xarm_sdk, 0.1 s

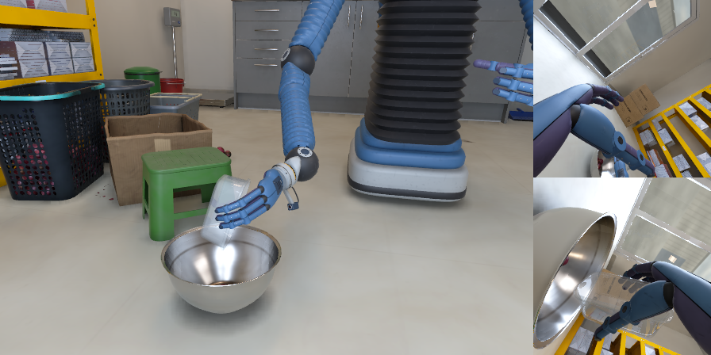R 907 -491 195, 33 -88 -34, 94 32 10, 89, tips 15 -11 144, 23 96 142, 6 90 142, -11 92 138. L 865 2 515, 3 -99 17, -100 -1 10, 116, tips 15 27 139, 23 -111 142, 6 -111 142, -11 -111 137. Camera 1627 -239 551, -92 -20 -34, -22 98 1
right.set_servo_cartesian([906.8, -491.3, 195.5, 163.3, 69.1, 93.0])
right.set_gripper_position(654)
right.move_thumb(15.0, -11.5, 143.7)
right.move_index(23.0, 95.6, 142.0)
right.move_middle(6.1, 90.3, 142.5)
right.move_ring(-10.6, 91.5, 137.5)
left.set_servo_cartesian([865.2, 2.0, 515.4, 30.1, -79.0, 61.0])
left.set_gripper_position(850)
left.move_thumb(15.1, 26.8, 138.8)
left.move_index(23.0, -110.8, 142.2)
left.move_middle(6.0, -110.8, 142.1)
left.move_ring(-10.5, -111.5, 137.5)

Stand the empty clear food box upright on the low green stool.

right.set_servo_cartesian([896.1, -500.0, 224.4, 150.0, 62.4, 76.4])
right.set_gripper_position(544)
right.move_thumb(13.2, 3.5, 146.2)
right.move_index(23.0, 81.9, 142.0)
right.move_middle(5.4, 83.0, 141.6)
right.move_ring(-10.0, 87.0, 137.9)
left.set_servo_cartesian([865.3, 1.9, 515.7, 29.7, -79.0, 61.4])
